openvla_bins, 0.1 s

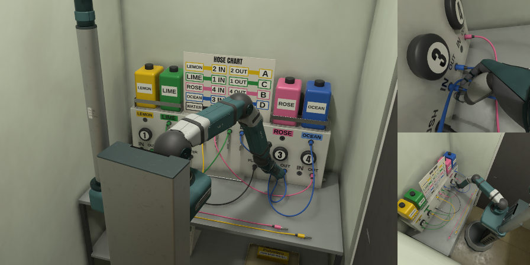R 352 191 1846, -10 16 98, 84 55 0, 14, tips 15 27 124, 16 68 125, 6 44 74. Base. Camera 1072, 1 -89 -45

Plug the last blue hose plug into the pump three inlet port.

128 128 127 128 128 128 40 128 128 128 128 128 128 128 128 128 128 128 128
